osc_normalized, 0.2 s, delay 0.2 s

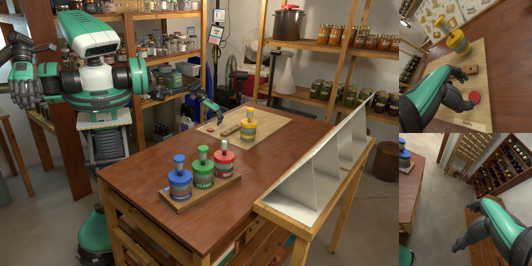R 375 -211 356, 0 0 -100, 100 0 0, 96, tips 15 -12 123, 21 106 124, 4 106 125, -13 107 122, -28 104 102. L 166 575 68, 1 1 -100, -57 -82 -1, 54, tips 15 -13 124, 24 -81 125, 6 -81 125, -10 -40 66, -22 -39 60. Base. Camera 1440 76 686, -85 28 -45, 31 95 0

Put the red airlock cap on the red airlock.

[0.000, 0.000, 0.000, 0.000, 0.000, 0.000, -1.00, 0.000, 0.000, 0.000, 0.000, 0.000, 0.000, 0.000, 0.000, 0.000, 0.000, 0.000, 0.000, 0.000, 0.000, 0.000, -0.007, -0.004, -0.004, 0.003, -0.005, 0.001, -0.12, 0.000, 0.000, 0.000, 0.000, 0.000, 0.000, 0.000, 0.000, 0.000, 0.000, 0.000, 0.000, 0.000, 0.000, 0.000, 0.000, 0.000, 0.000]
